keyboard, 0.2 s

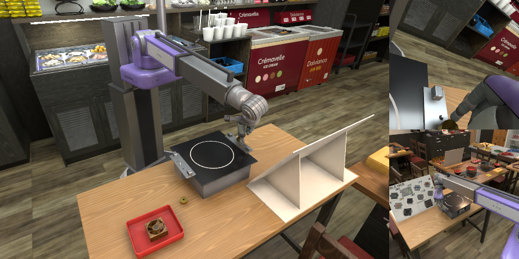R 188 552 791, 0 100 0, 7 0 100, 18, tips 15 21 121, 15 73 123, 6 36 87, -9 31 78, -18 32 70. Base. Camera 668, 0 54 84, 100 0 0

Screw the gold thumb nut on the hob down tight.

-
